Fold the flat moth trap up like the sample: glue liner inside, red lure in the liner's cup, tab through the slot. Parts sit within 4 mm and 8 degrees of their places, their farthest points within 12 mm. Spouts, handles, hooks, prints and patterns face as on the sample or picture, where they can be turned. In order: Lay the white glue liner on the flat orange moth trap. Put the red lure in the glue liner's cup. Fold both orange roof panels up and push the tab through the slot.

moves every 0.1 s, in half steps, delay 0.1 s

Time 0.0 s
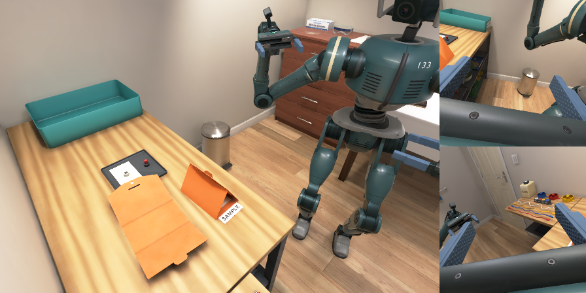C537 R551556447506506400401509494110e552627511 L621598380433507574574503567110e710626382

hold
B502499499
B506495496
B511490493
B517485489
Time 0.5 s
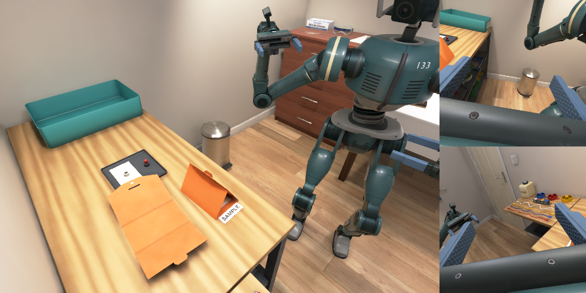C537 R550556447506506400401508495110e551627511 L620598380434507574575503566110e709626381

B523481485
B528476482
B532472479
B536469477
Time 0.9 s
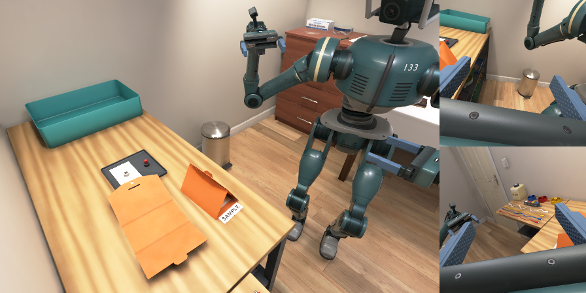C537 R535556448501507400400509500110e541627512 L601598377437507578578503563110e693626375

B539467475
B541464473
B542462472
B544461471
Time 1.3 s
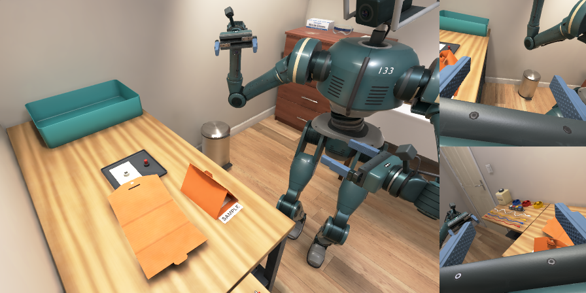C537 R511556450493507400401509507110e523627514 L572598375444507582583503556110e665626366

B544462471
B543462472
B542463473
B540465474
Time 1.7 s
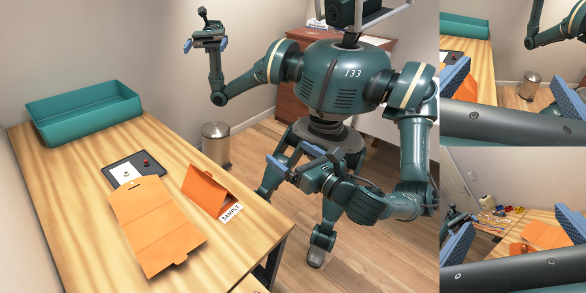C537 R485556456485507401402509516110e502627518 L539598375451507587587503549110e631626358

B537468475
B534471478
B530474480
B526478483
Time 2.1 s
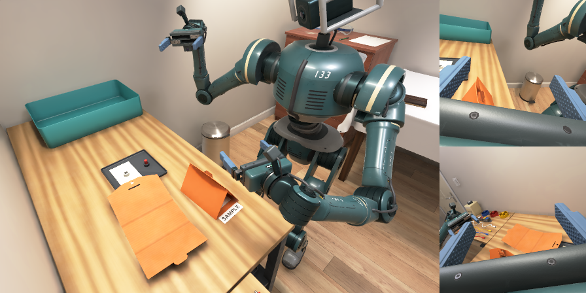C537 R464556461478507403403509523110e485627522 L512598377457507590590503543110e601626354

B521483487
B515487491
B509492494
hold
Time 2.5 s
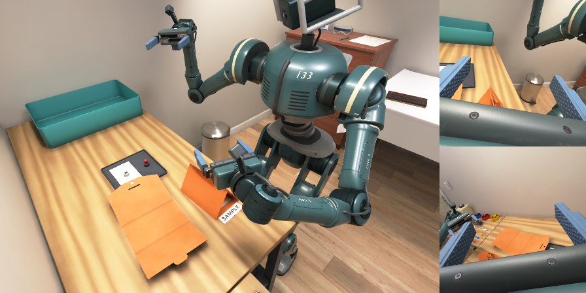C537 R453556465474507404404509526110e475627525 L498598379461507592592503539110e584626352

hold
hold
hold
hold
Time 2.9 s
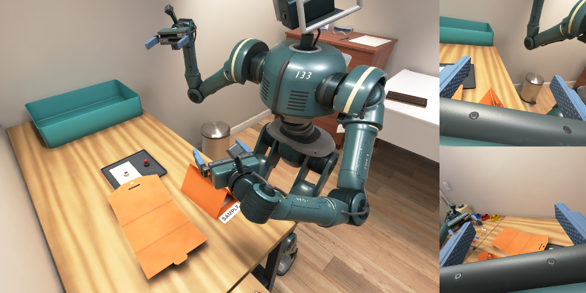C537 R453556465474506404404509527110e475627526 L498598379461507592592503539110e583626352

hold
hold
E508508
E530531
E557559
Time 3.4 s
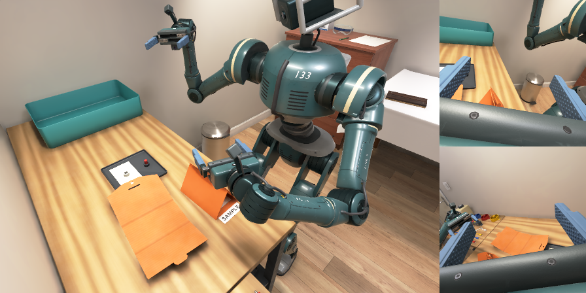C537 R453556465474506404404509527110e475627526 L498598379461507592592503539110e583626352

E574577
E571574
E549551
hold
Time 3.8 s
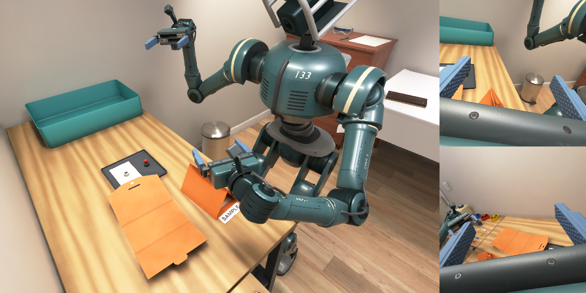C537 R453556465474507404404509527110e475627526 L498598379461507592592503539110e583626352

hold
hold
hold
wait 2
R492510490504504498460
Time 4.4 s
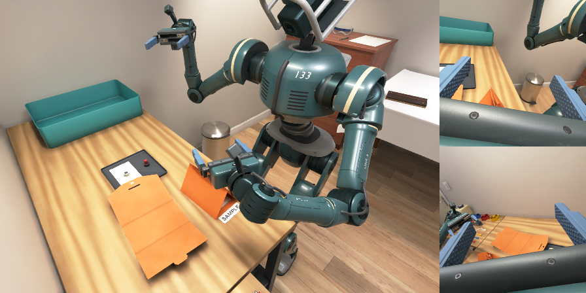C537 R453556465474506404404509527110e475627526 L498598379461507592592503539110e583626352

R480524479510508494460
R467544462517512491460
R455562450522516490460
R450576443526520488460
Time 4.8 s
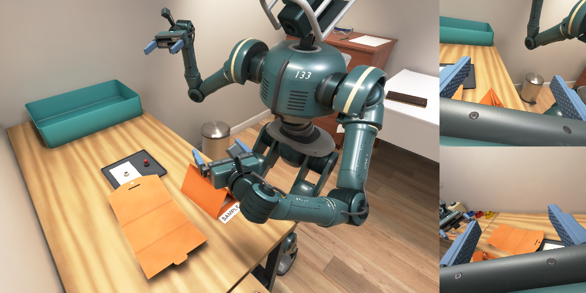C537 R449561461469514406406510532089e475627528 L498598379461507592592503539110e583626352

R449582442527520486500
R449586444525520485500
R451590445524520487500
R455592447524520487500
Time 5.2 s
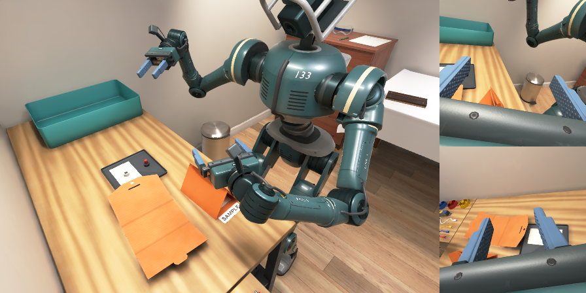C537 R438578448459535416413512547053e475623532 L498598379461507592592503539110e583626352

R455592450523518488500
R457594451523518488500
R459596452523516488500e471490466
R459596455522516490500e474508450
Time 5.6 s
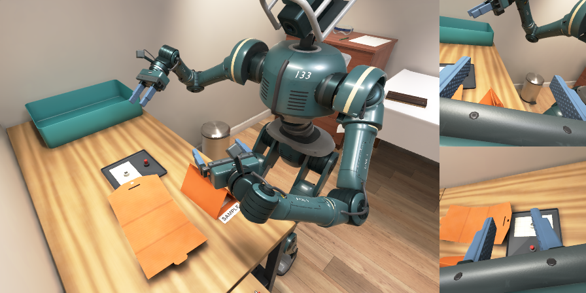C537 R428599437453553430421510561049e470617532 L498598379461507592592503539110e583626352

R461596456521516489500e480522439
R463598457521516489500
R465598458521516489500
R468598460518514490500
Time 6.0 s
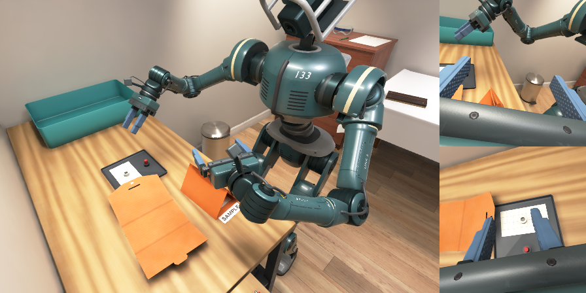C537 R420620428450567445430506571049e466620520 L498598379461507592592503539110e583626352

R470594461517512491500
R471584466513510494500
R474568473509508496500
R482548483
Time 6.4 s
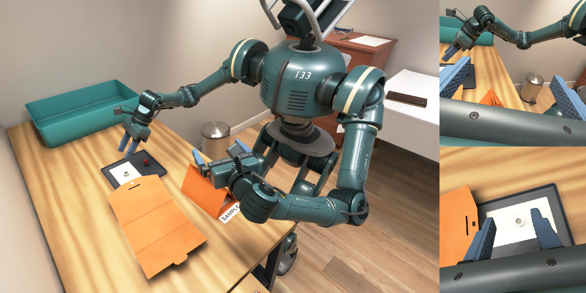C537 R413640420451577459437501577049e465625507 L498598379461507592592503539110e583626352

R490528489
R496512495
hold
hold
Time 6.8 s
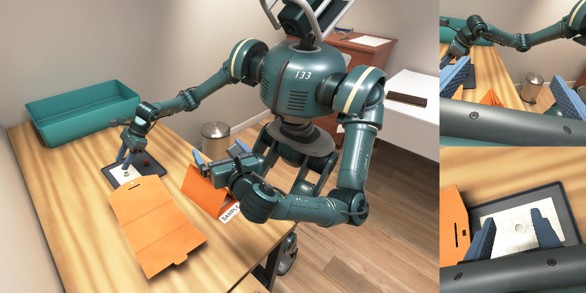C537 R410647417450578461438500579049e466627504 L498598379461507592592503539110e583626352

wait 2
R492502505500500500493
R483504509500500500487
R480514509
R483522506
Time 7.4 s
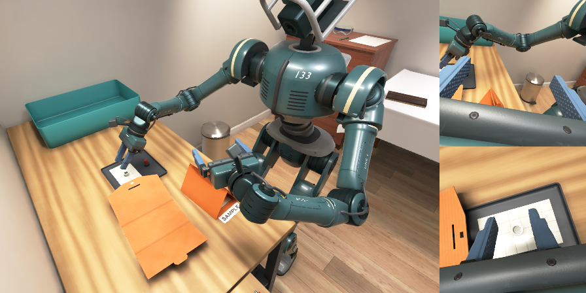C537 R408647418450578461438500579039e466627504 L498598379461507592592503539110e583626352

R488528500
R495528497
R498522496
R498514499
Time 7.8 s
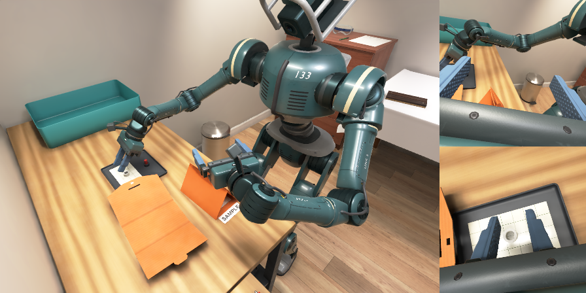C537 R405652418450578461438500579036e467628504 L498598379461507592592503539110e583626352

hold
R500502500
R500500500500500500483
hold
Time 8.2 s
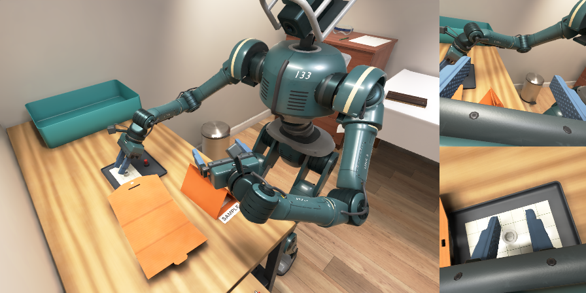C537 R405654418450578461438500579036e467628504 L498598379461507592592503539110e583626352

hold
hold
hold
hold
R500492500500500500523
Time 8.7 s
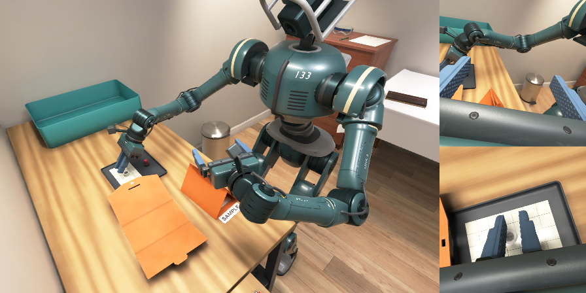C537 R405654418450578461438500579019e467628504 L498598379461507592592503539110e583626352

R500484500
R502478501
R503478502500500500506
R503494502
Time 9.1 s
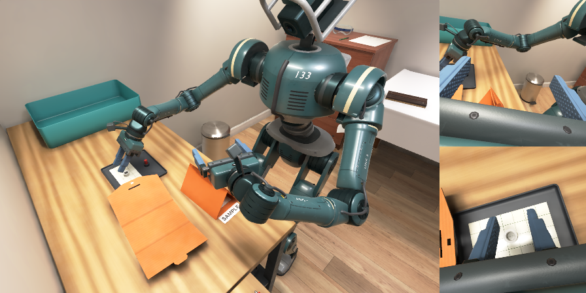C537 R405651418450578461438500579039e466627504 L498598379461507592592503539110e583626352

R502512501
R498520499
R497518498
hold
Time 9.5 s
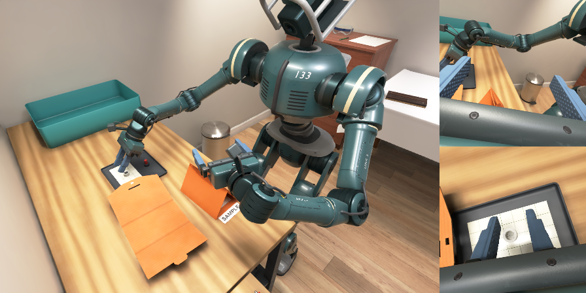C537 R405653418450578461438500579036e466628504 L498598379461507592592503539110e583626352

hold
hold
R501500498500500500482
hold
R500500500
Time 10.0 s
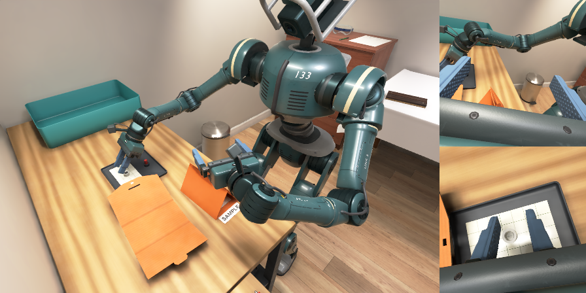C537 R405654418450578461438500579032e467628504 L498598379461507592592503539110e583626352

hold
hold
hold
R500494500500500500524
R500486500
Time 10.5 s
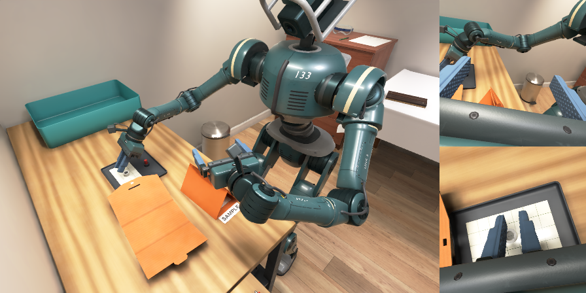C537 R405654418450578461438500579018e467628504 L498598379461507592592503539110e583626352

R502480501
R503482502500500500505
R503496502
R500512500
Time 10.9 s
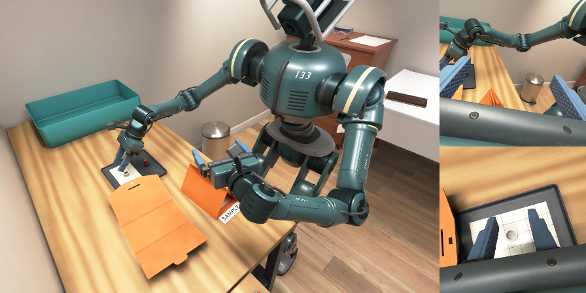C537 R406650418450578461438500579037e466627504 L498598379461507592592503539110e583626352

R498520499
R499518497
hold
hold
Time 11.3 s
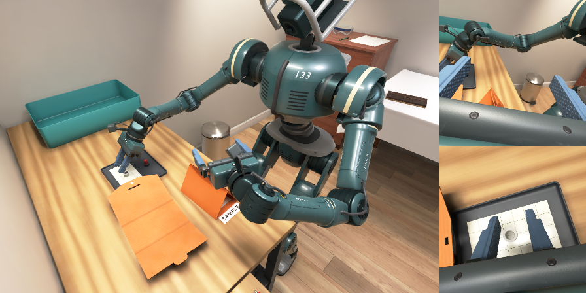C537 R406653418450578461438500579035e467628504 L498598379461507592592503539110e583626352

hold
R498500499500500500483
hold
R500500500
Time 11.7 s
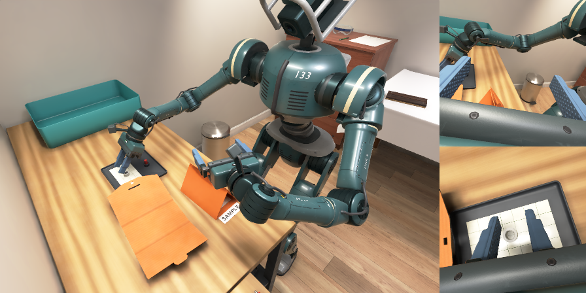C537 R406654418450578461438500579030e467628504 L498598379461507592592503539110e583626352

hold
hold
hold
R504500500500500500524
R509500501
